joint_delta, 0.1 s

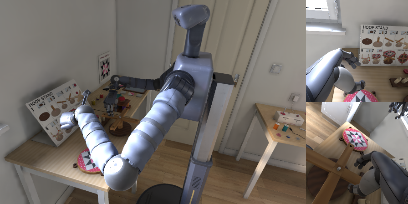R joints 35 28 -36 85 76 -84 -58, 497 -120 983, -8 2 -100, -1 100 2, 51, tips 15 14 124, 24 80 125, 6 80 126, -10 40 66, -22 39 59. L joints 29 63 -40 118 46 -45 79, 539 212 1112, 17 -62 -77, -97 -26 -1, 42, tips 15 -18 124, 24 -75 125, 6 -75 125, -10 -40 66, -21 -39 59. Torso joints 870. Base. Camera 23 831 1650, 19 -86 -48, -96 -26 8

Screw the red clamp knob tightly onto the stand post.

R509497518473475535547501t500499500i500501500m500500500r500500500l500500500 L500500500499500500500500t500500500i500499500m500500500r500500500l500500500 B500500500
